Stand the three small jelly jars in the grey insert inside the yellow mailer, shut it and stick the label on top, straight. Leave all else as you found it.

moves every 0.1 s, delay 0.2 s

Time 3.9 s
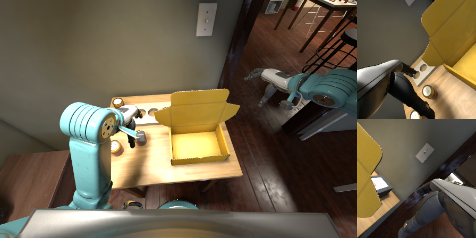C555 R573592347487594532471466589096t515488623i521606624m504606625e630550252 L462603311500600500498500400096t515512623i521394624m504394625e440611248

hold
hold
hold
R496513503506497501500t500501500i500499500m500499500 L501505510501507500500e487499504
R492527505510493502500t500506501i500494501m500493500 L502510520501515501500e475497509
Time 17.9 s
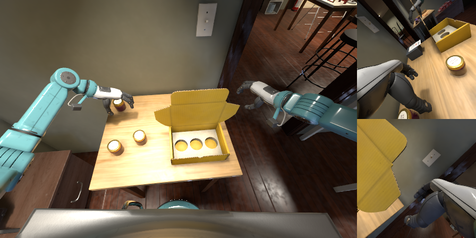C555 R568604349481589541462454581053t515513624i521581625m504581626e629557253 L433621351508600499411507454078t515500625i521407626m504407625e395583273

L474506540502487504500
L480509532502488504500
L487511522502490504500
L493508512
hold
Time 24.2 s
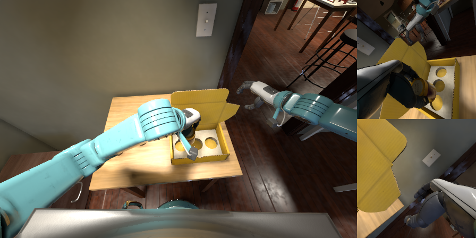C555 R568605349481589541462455581053t515513624i521581625m504581626e629557253 L511604309500600503444503417048t515486624i522424625m504424626e434594282

L546522519500484499500e540480513
L534528517500486499500e528481512
L520533512500490499500e516486508
L508535507500495499500e504491507
L502533503500498499500e498493507
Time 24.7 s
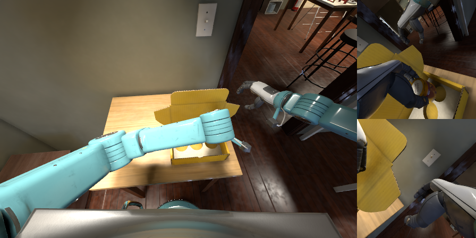C555 R568605349481589541462455581053t515513624i521581625m504581626e629557253 L535616317499600504467503406048t515486624i522424625m504424626e456587286

L499522502e497496505
L499508501t499483498i499508499m501508498
hold
L499499500500500500500
hold
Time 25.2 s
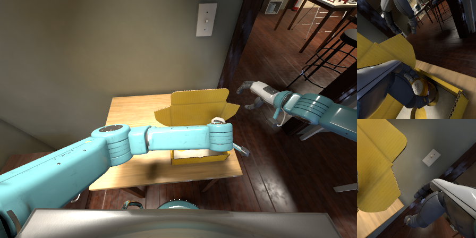C555 R568605349481589541462455581053t515513624i521581625m504581626e629557253 L537629318500600504472504404048t515486624i521424625m504424626e457584289

L500502500
L501508500
L501512500
L499515500
L498517500
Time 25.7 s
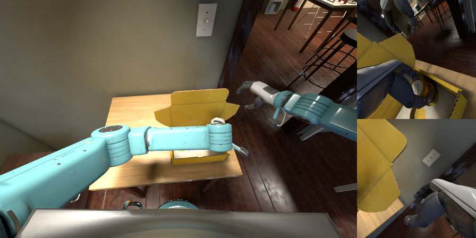C555 R568604349481589541462454581053t515513624i521581625m504581626e629557253 L537629319500600504472504404048t514487624i521424625m504424625e457585288

L498517501
L498515502t501490500i500503500m500503500
Lt500499500i500499500m500501500
Lt500499500m500499500
Lt500498500i500498500m500499500
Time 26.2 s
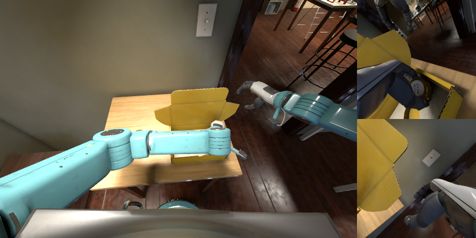C554 R568604349481589541462454581053t515513624i521581625m504581626e629557253 L538634318500600505472505404051t514491625i521426625m504425625e457586287

Lt500497500i500498500m500498500
L498503501t500498500i500497500m500498500
Lt500503500i500489500m500489500
Lt500504500i499486500m500487500
Li500491500m500490500
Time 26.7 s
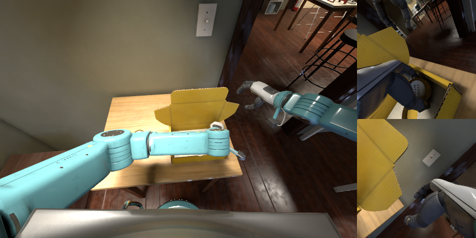C555 R568604349481589541462454581053t515513624i521581625m504581626e629557253 L537636318500600505472504404058t515495624i521422625m504421625e457587286

Li500498500m500497500
Lt501499500m500501500
Lt501497500
hold
Lt500498500
hold
L500497500
L498481499500501501500t500499500
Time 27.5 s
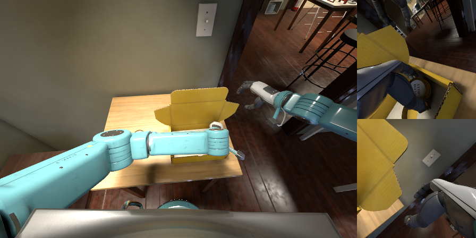C555 R568604349481589541462454581053t515513624i521581625m504581626e629557253 L537636318500600504472504404071t515496624i521411625m504411625e457587286

L493465496501501501500t500502500i500497500m500498500e493485515
L478464489502503502500t500504500i500496500m500496500e479486517
L463473481502505503500e466493512
L453481478502506504500t500502500i500498500e457498507
L450486478502506503500e454498504
